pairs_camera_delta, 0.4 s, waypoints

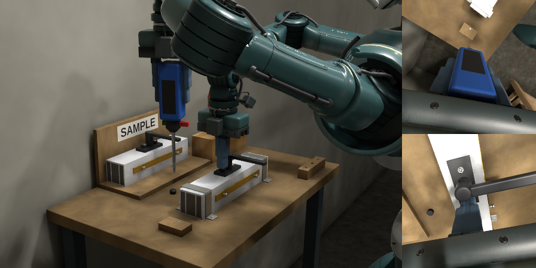R 50 66 1190, 0 96 29, 82 17 -54, 0. L -54 -72 966, 1 96 29, 97 7 -25, 42. Base. Camera 497, 0 -96 -29

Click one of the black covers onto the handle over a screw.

R: position x=-18 y=-29 z=-4 rotation rx=-0.2 ry=+0.0 rz=-0.3 | L: position x=-2 y=-1 z=+0 rotation rx=+0.0 ry=+0.0 rz=-0.1 grip=-10 | base forward=+0 left=+0 turn_left=+0.0
